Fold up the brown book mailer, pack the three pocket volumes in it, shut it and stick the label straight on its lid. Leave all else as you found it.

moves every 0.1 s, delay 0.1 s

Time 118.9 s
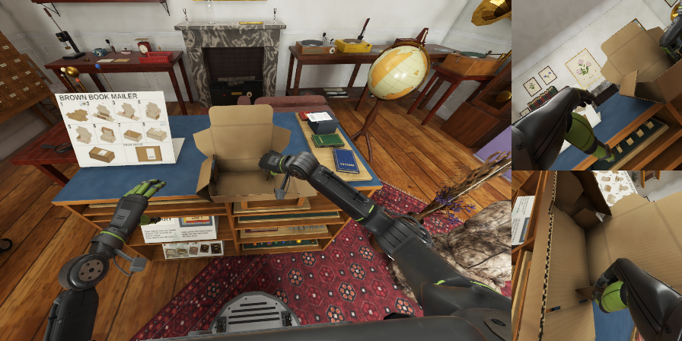C547 R514625370510589545414484549000t512542621i516552626m506545563r490543556l478542551e587604292 L424620326509567574491575434096t516512623i521395624m504394625r487393622l472396603e426622199 E496547

L520545480507488499500
L512531486504492499500
hold
L500503500
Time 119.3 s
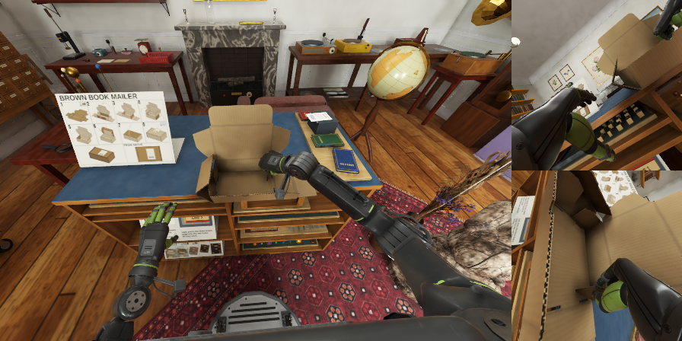C547 R514625370510589545414484549000t512542621i516552626m506545563r490543556l478542551e587604292 L431635319499560580501580440096t516512623i522395624m504394625r487393622l472396603e422616192 E496547

hold
hold
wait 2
R500504500
R500507500
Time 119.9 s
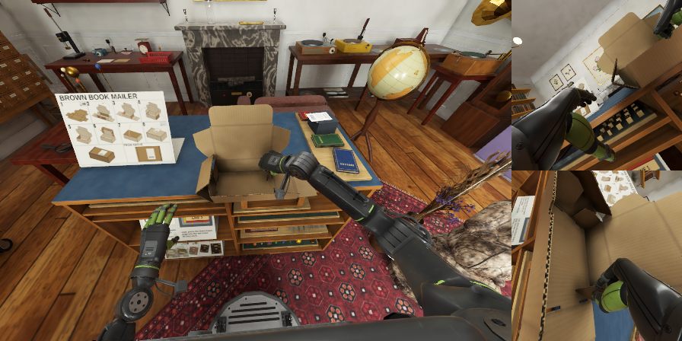C547 R514625370510589545414484549000t512542621i516552626m506545563r490543556l478542551e587604292 L431635319499560580501580440096t516512623i522395624m504394625r487393622l472396603e422616192 E496547

R500510500 L500501500
R500512500
R500514500
R501515500
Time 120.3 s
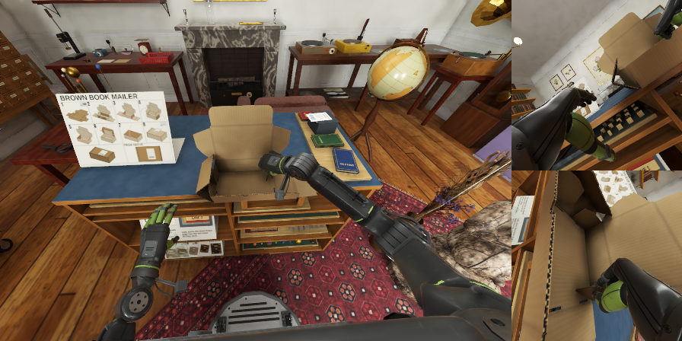C547 R513626370509588546414483549000t511543621i516553626m506545563r490543556l478542551e587604292 L431635319499560580501580440096t516512623i522395624m504394625r487393622l472396603e423616193 E496547

R501516500
R501517500t509531482i509459473
hold
L500502502500499500500
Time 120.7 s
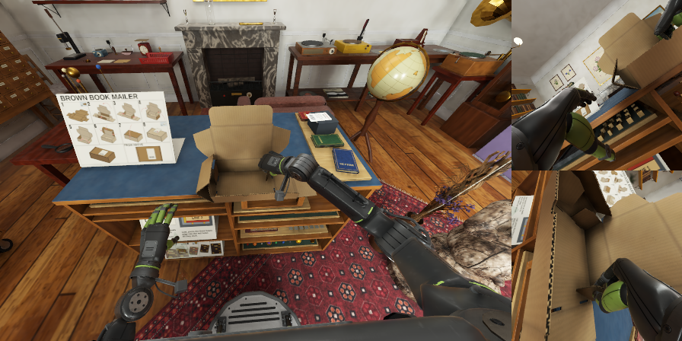C546 R513626370509588547415482549000t511543621i516553626m506545563r490543556l478542551e587604292 L431635319499560580501580440096t516512623i522395624m504394625r487393622l472396603e422616193 E496547

hold
hold
hold
R501517500
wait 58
Le507500498
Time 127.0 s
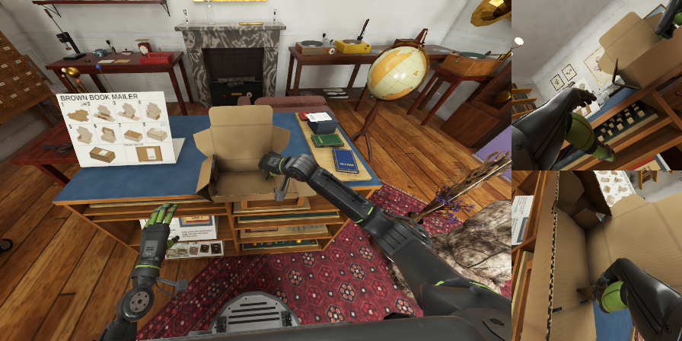C546 R513626370509588547415482549000t510543621i516553626m506545563r490543556l478542551e587605292 L431635319498560580501580440096t516512623i522395624m504394625r487393622l472396603e424617193 E496547

Le510501498
L499503501e510502498
R501518500 Le508502499
hold
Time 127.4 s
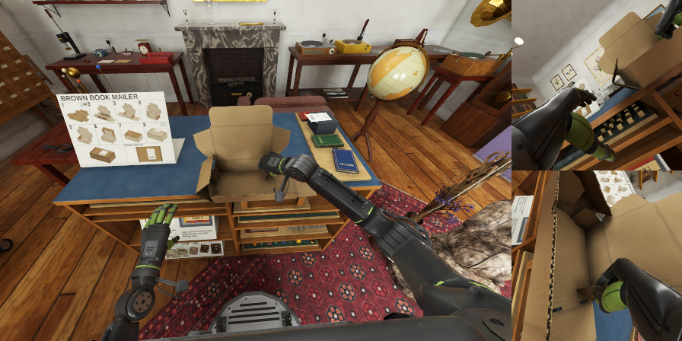C546 R513626370509588547415482549000t510543621i516553626m506545563r490543556l478542551e587605292 L431635319498560580501580440096t516512623i522395624m504394625r487393622l472396603e427617192 E496547

hold
Le507501499
hold
hold
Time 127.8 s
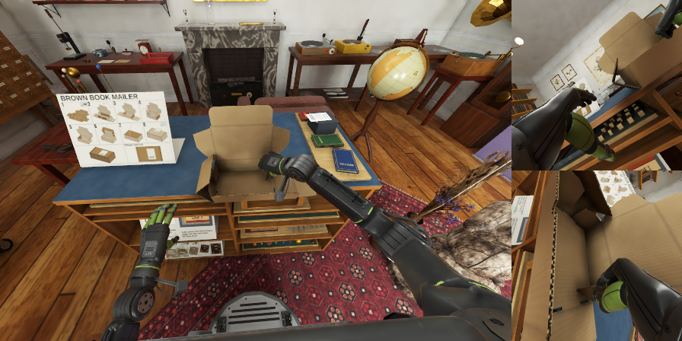C546 R513626370509588547415482549000t510543621i516553626m506545563r490543556l478542551e587605292 L431635319499560580501580440096t516512623i522395624m504394625r487393622l472396603e429618193 E496547

L502498512492499500500e503506509
L504494522484499499500e500513522
L502491527479497499500e496518535
L504492526479498500500e492518541
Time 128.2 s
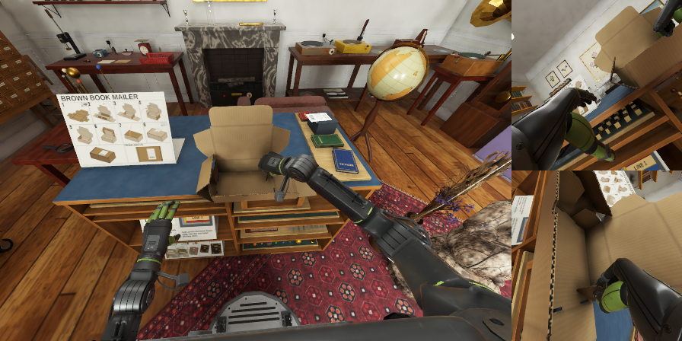C546 R513626371509588547415482549000t510543621i516553626m506545563r490543556l478542551e587605292 L432633325498571571502571429096t516512623i522395624m504394625r487393622l472396603e428623201 E496547

L506494524480499500500e492517548
L505494524481499499500
L505494524481499499500
L506494525480498499500
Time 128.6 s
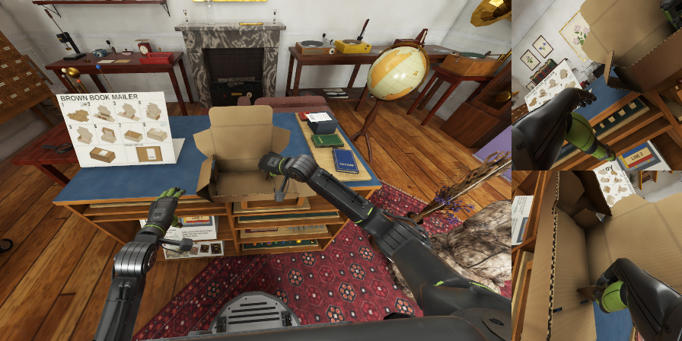C546 R513626370509588547415482549000t510543621i516553626m506545563r490543556l478542551e587605292 L434630334498588548504548412096t516512623i522395624m504394625r487393622l472396603e426629223 E496547

L511496523482497499500
L516497520485497499500e503499554
L521499514490496500500e501497539
L523499509495495500500e501497526
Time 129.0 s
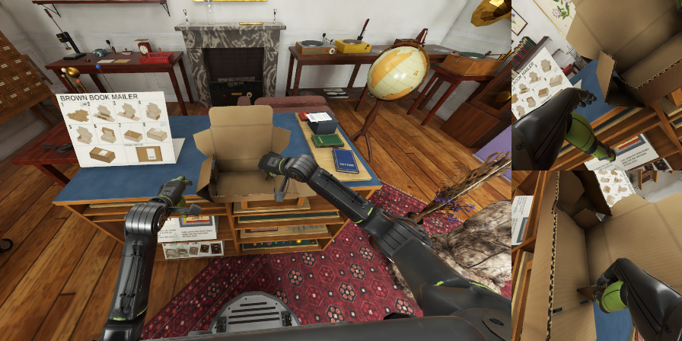C547 R513626370509588547415482549000t510543621i516553626m506545563r490543556l478542551e587605291 L439628342498597526508526404096t516512623i522395624m504394625r487393622l472396603e427629245 E496547

L523496504499494500500e502498519
L521493503500494500500e501497520
L521492503498495500500i500501501e500495523
L521492504497497499500e500493526
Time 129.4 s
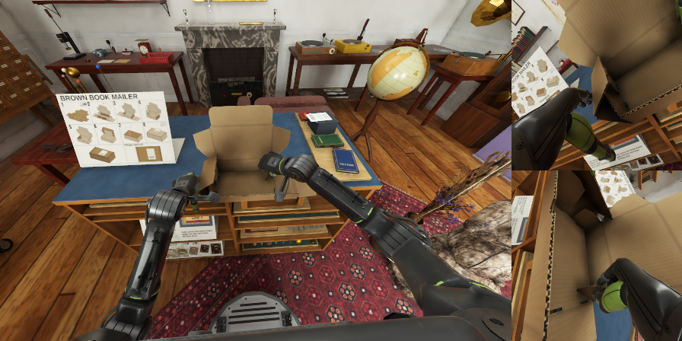C547 R513626370509588547415482549000t510543621i516553626m506545563r490543556l478542551e587605291 L449625343495597523517524404096t516512623i521394624m504394625r487393622l472396603e428628253 E496547

L521492504498498499500i500500501e499492525
L520493504e498492523
L517493505501500501500e497492520
L515494507503501501500e500495515
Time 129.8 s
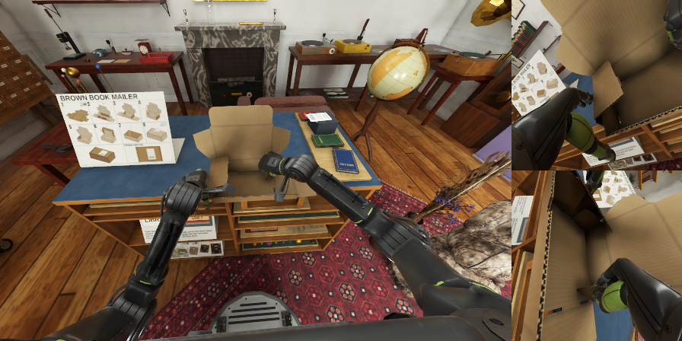C547 R513626370509588547415482549000t510543621i516553626m506545563r490543556l478542551e587605291 L457621344495598521520522404096t516512623i520396625m504394625r487393622l472396603e427625262 E496547

L513496510503503500500i502498499e503496512
L512498513501505500500i503497499
L514499515500508500500i504495498
L517501515499511499500i505493498
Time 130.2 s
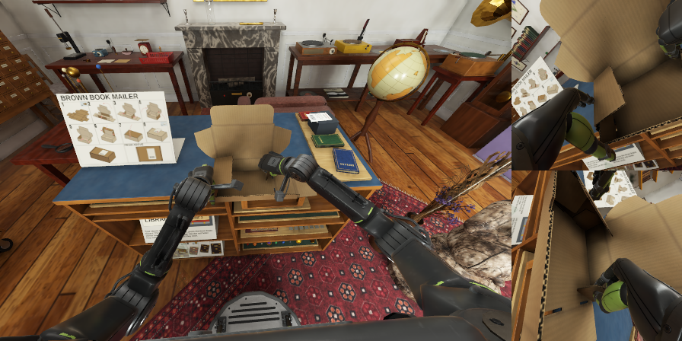C547 R514626371509588547415482549000t510543621i516553626m506545563r490543556l478542551e587605291 L461619348494597524518525405096t516512623i515399625m504393625r487393622l472396603e428624266 E496547

L522502512497515499500i508492498
L526504508495518499500i510492498
L532505504492520499500i512493498e497489520
L536507501489520500500i515493499m503502501e495485525
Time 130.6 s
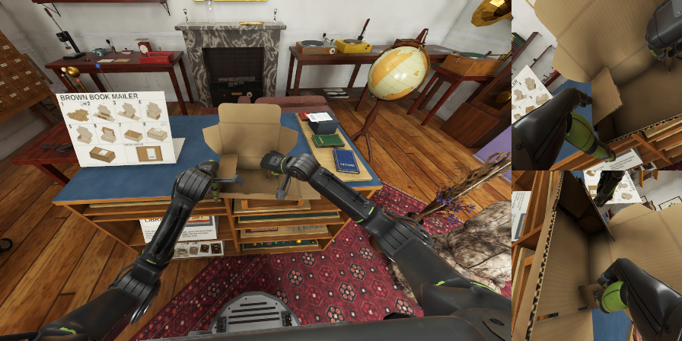C547 R516626372511587547415484551000t508542621i516553626m506545563r490543556l478542551e588604291 L466619352498598519504519402096t515512623i510396623m500391624r487393622l472396603e427621271 E496547

L532508496488522500500i517494499m503503501e496486522
Rt513538480 L523509491487524501500i519494499
R489512493 L516509487487527501500i521496500m503504501
R489513493 L513508484488529501500i522500501
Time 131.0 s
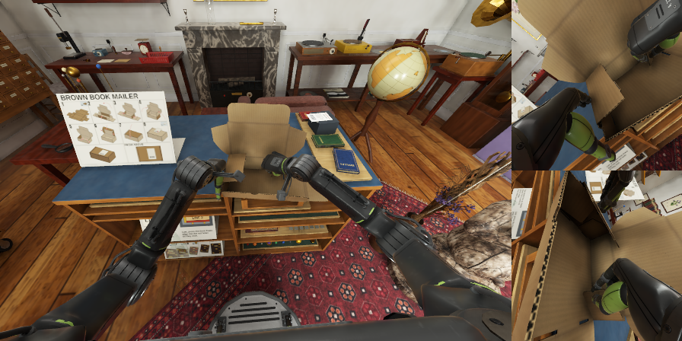C547 R518628372513588547416485551000t508536623i517551625m506545562r490543556l478542551e589604291 L469619350499600508487507401096t515512623i510389621m500390624r487393622l472396603e423616277 E496547

R489514492 L512509484489530502500i524504503
L511511486491531502500i526507504m502503501
R490514493 L508513490493531502500i527504502
L503511496495529502500i527495499m502500500
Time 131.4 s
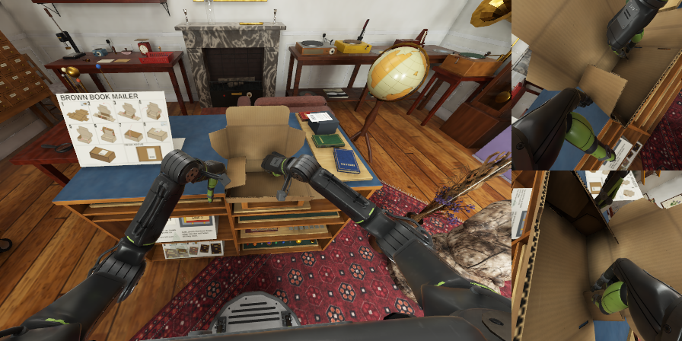C546 R517628371512588547415484551000t509537623i517551625m506545562r490543556l478542551e588605291 L467619346497600500459499409096t516512623i511403626m501393625r487393622l472396603e416614277 E496547

R491515496 L501512497496528502500i527491497m502500500
R492515495 L502512498497527502500i525489496m503500500
L503508502502525502500i518482493m504498499
L504509505507522502500i515480491
